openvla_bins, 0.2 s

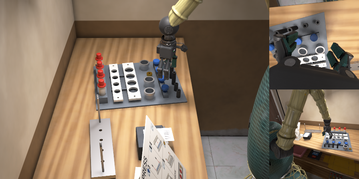R 151 -84 1727, 2 81 58, -38 54 -75, 100. Base. Camera 1088, -2 -81 -59

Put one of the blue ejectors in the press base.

128 139 136 128 128 128 138 128 128 128
